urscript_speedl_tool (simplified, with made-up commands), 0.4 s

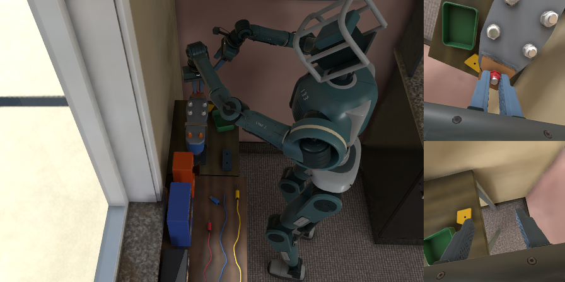R 11 1346 1428, -51 86 2, 4 0 100, 60. L -66 1335 1257, 0 100 1, -98 0 -20, 14. Base. Camera 1529, -1 80 60, 100 1 0

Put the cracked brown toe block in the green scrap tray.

right: speedl(in_tool([0.011, -0.029, 0.001, 0.00, 0.00, 0.00]), a=5)
right: rq_move(115)
left: speedl(in_tool([0.003, 0.001, -0.028, 0.00, 0.00, 0.00]), a=5)
left: rq_move(254)
set_base([0.000, 0.000, 0.000])
